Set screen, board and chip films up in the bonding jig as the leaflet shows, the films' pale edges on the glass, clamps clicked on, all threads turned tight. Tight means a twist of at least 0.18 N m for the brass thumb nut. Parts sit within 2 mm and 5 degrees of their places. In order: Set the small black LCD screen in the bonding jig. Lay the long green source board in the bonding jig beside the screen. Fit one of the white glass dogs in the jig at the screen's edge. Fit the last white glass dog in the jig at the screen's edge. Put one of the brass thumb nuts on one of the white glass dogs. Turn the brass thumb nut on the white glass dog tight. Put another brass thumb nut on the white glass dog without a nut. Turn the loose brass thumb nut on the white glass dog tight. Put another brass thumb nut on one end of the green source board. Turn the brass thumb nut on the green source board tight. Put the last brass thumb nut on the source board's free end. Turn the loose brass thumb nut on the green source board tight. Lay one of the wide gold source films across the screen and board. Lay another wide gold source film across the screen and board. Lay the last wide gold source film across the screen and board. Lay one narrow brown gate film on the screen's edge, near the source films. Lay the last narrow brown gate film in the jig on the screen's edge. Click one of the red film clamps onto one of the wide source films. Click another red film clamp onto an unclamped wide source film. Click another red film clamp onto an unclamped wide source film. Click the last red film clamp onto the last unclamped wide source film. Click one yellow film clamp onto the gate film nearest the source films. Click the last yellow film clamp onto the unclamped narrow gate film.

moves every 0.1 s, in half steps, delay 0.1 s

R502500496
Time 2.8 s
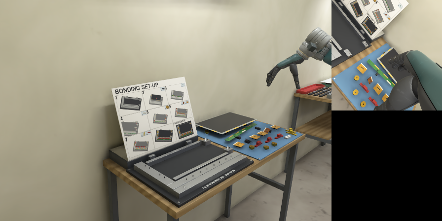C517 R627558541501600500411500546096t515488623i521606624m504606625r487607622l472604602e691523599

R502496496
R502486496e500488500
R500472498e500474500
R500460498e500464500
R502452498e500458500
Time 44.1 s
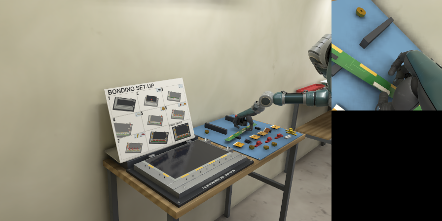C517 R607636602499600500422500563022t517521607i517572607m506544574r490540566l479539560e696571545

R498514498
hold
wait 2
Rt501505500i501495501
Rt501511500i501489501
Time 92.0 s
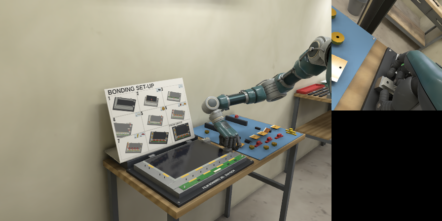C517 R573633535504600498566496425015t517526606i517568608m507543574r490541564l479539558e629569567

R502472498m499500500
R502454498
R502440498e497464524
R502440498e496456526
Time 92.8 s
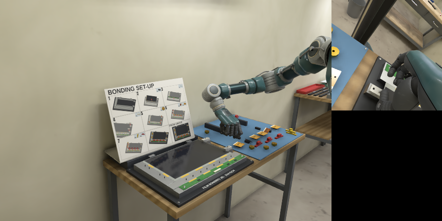C517 R573618535503600498566497425015t517526606i517568608m506543574r490541566l478539560e629561573

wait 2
Rt500500501i500501502m500500501
Rt501494509i499508511m500501512
Rt501481517i501522517m499511532
Rt500469515i505531513m499540546
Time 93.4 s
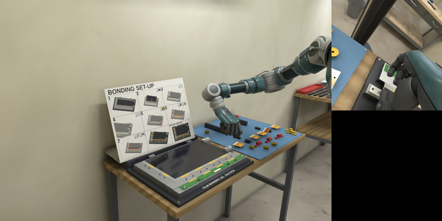C517 R573618535504600498566496425018t517524609i517571612m506543578r490541566l478539560e629560573

Rt500470507i505524505m501559536
Rt498482500i505510500m502545517
Rt498492499i503505499m502526502
hold
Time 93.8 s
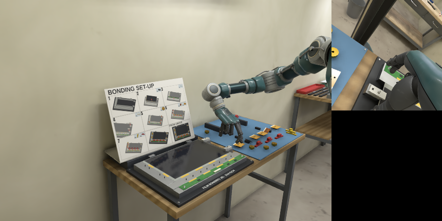C517 R573618535504600498566496425094t517490624i522603625m506597626r490541566l478539560e629560573

Rm500505499
hold
R512500503500504500500t499506502i500494501m500495500
R527502510500512500500t500511502i500489501m500489500
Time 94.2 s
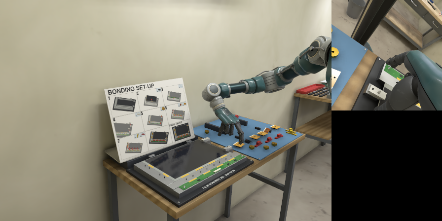C517 R573618535504600498566496425096t515488623i523604625m507606625r490541566l478539560e629560573

R545502519500522502500t500515501i500490500m500488500
R562504528502530502500t500511500i501494499m500489500
R562502528502530502500t500508499i501493499m500488500e557402545
R547502519502524502500t500510500i500490500m500488500e536408534
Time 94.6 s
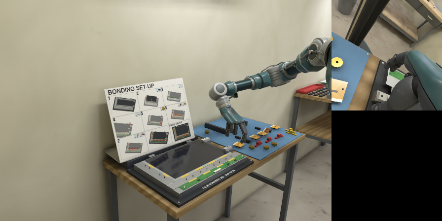C517 R581619539503600498555497416074t515503625i523592626m506593625r490541566l478539560e639552579

R533502514500518500500t500512500i500490500m500488500e517428521
R529502510500514500500t500511500i500489500m500489500e513444513
R529502512500514502500t500508500i500496500m500495500e523458509
R541504513500518502500t500502500i500495500m500496500e564504498
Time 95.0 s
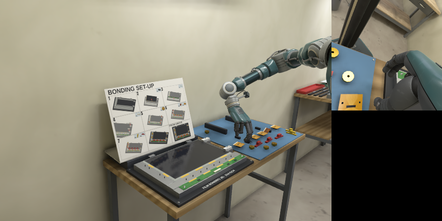C517 R589619543502600499541498409048t515515625i524579626m506578626r490541566l478539560e644535584

R558508522502526502500t500498500i500499500m500499500e613556479
R560510528502528500500t501510498i499492499m500493498r500500499l500500499e620574466
R548514523502522500500t500502500i500498500m500499500r500499500l501500500e590562464
R525512512502512500500t500510498i500494499m500496499r500500499l501500499e547540475
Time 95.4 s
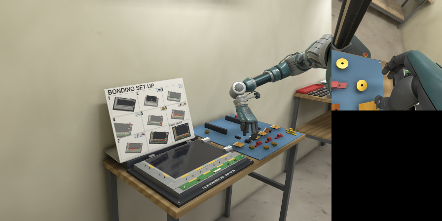C517 R599620547500600499526499403039t515519624i524574626m506573625r490541566l478539560e663542581

R508506503t499497501i500502500m500503501r500500501l500499500
Ri500502500
Rl500500501
Rt500498500
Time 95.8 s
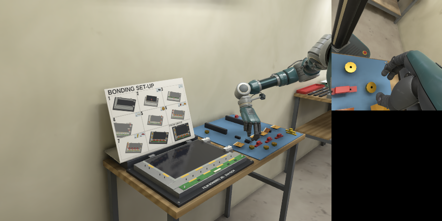C517 R602622549500600500521500402036t515522624i523573625m506573625r490540566l479539559e669547577

hold
hold
R500500496
hold
hold
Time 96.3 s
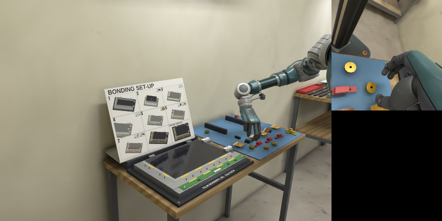C517 R602622549500600500521500402039t515520624i523574625m506574625r490540566l479539560e669547577

R500502498
R504516500
R508532502502500500500
R510544501
R508548502502502498500
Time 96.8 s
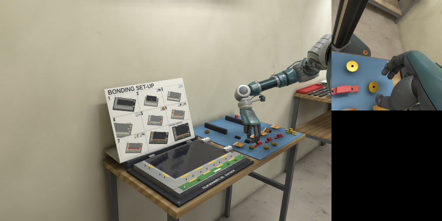C517 R603626549501600500521500402039t515520624i523574625m506574625r490540566l479539560e668548577

R506540500
R502528500500500500500
hold
R500504498
